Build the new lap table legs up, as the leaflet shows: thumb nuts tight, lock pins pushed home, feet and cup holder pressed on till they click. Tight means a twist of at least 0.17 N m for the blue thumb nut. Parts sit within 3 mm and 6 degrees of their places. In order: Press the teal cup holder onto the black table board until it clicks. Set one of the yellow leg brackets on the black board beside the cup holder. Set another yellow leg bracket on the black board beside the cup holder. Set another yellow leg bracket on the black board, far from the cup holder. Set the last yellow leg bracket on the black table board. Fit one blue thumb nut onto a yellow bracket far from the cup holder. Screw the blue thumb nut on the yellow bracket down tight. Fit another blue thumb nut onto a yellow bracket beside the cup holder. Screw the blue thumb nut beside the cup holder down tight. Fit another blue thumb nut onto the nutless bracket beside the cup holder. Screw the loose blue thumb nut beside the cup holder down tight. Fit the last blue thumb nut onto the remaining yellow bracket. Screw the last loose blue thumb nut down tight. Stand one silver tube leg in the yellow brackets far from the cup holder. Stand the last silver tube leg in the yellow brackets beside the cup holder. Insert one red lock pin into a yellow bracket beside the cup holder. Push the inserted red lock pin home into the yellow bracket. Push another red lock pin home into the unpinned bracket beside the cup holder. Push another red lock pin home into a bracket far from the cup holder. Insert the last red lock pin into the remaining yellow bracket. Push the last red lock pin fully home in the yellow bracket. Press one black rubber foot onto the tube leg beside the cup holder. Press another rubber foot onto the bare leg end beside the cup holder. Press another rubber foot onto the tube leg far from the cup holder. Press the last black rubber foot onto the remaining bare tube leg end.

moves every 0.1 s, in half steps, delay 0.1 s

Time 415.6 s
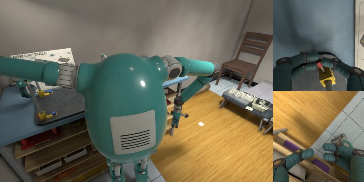C533 R575715461501600498469499405018t500482630i512517631m488517631e613592456 L313642468516598511491491599005t500514630i512494630m488491631e344560404

L509500504
L512500505499500498500
L510500506501500497500
L510500506503500496500
L510502506
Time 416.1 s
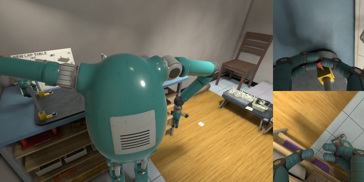C533 R575715461501600498469499405018t500482630i512517631m488517631e613592456 L316642470517598511491490599005t500514630i512494630m488491631e344560404

L509500504501500497500
L506500504501500497500
hold
hold
hold
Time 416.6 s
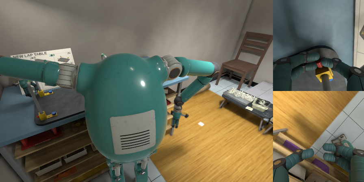C533 R575715461501600498469499405018t500482630i512517631m488517631e613592456 L317642471519597512490489599005t500514630i512494630m488491631e344560405

Lt500499500m500502499
Lt500499500m500501500
Lt500502500i500498500m500498500
Lt500503500i500497500m500497500
Lt500505500i500495500m500495500
Lt500505499i500491500m500493499
